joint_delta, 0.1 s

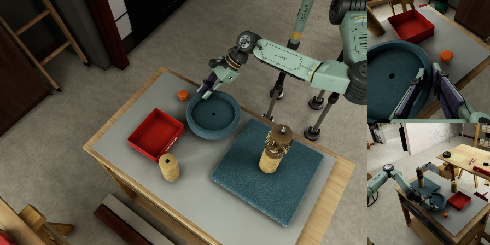R joints -15 94 95 128 131 69 -74, 594 -406 80, 47 -49 -74, -75 -67 -3, 16. Torso joints 578. Camera 1210 -169 922, -46 -26 -85, -38 92 -8

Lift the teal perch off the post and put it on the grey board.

R506484526497533501491484
